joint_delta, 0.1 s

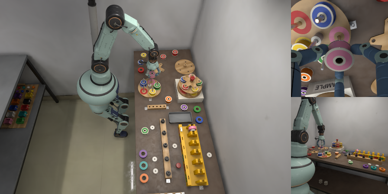R joints -3 9 128 -1 34 -41, 346 19 124, 0 0 -100, 72 70 0, 46, tips 0 -31 146, 26 15 146, -27 15 146. Torso joints 270. Base. Camera 242 -947 1290, 3 54 -84, 100 -5 0

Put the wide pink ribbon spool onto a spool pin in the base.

R500514504500481500485t500512496i485491494m516491493 B500500500
